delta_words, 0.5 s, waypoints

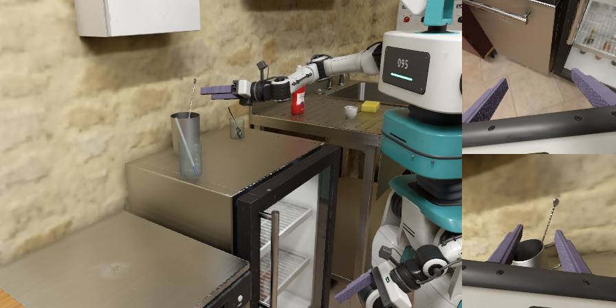R -78 272 1419, -90 11 42, 43 39 81, 64. L 283 749 864, -70 71 11, 8 -8 99, 128. Camera 1364, 0 33 94, 100 1 0

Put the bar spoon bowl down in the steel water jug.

R right 36 up 13 near 17 tipaway 0
